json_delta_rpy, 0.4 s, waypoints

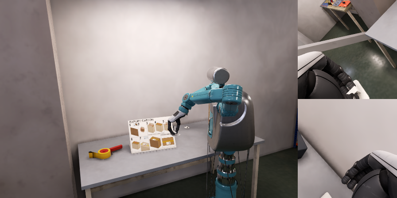R 327 -678 949, -6 4 -100, 60 -80 -7, 34, tips 15 22 124, 21 71 125, 4 72 125. L 388 356 1136, -4 -2 -100, -89 -45 4, 7, tips 16 -35 124, 21 -58 125, 4 -57 125. Base. Camera 312 1550 1607, 18 -96 -21, -98 -18 -5

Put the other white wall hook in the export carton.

{"right": {"position": {"x": -11.2, "y": -62.1, "z": -61.7}, "rotation": {"roll": -0.9, "pitch": -2.4, "yaw": -12.3}, "thumb": {"thumb_x": 0.2, "thumb_y": -0.4, "thumb_z": -0.4}, "index": {"index_x": 0.0, "index_y": 0.2, "index_z": 0.0}}, "left": {"grip": 0.00, "thumb": {"thumb_x": 0.3, "thumb_y": -10.0, "thumb_z": -3.0}, "index": {"index_x": -0.5, "index_y": 5.8, "index_z": -2.0}, "middle": {"middle_x": 0.3, "middle_y": 3.6, "middle_z": -1.5}}, "base": {"forward": 0.2, "left": 0.1, "turn_left": 0.0}}
